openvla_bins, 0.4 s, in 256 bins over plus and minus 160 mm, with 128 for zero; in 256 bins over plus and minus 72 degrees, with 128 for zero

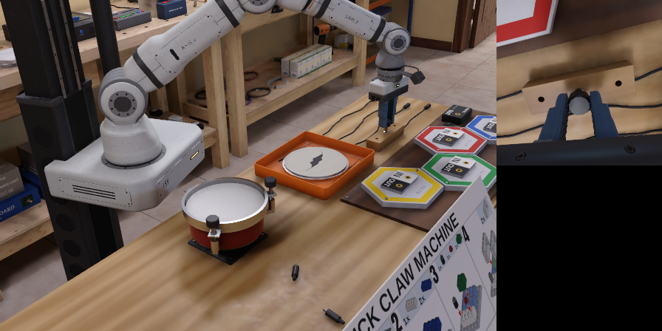R 373 -120 1453, 5 88 48, -74 36 -57, 24. Base. Camera 673, -5 -88 -48

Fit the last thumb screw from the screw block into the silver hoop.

126 109 117 128 128 128 1 128 128 128
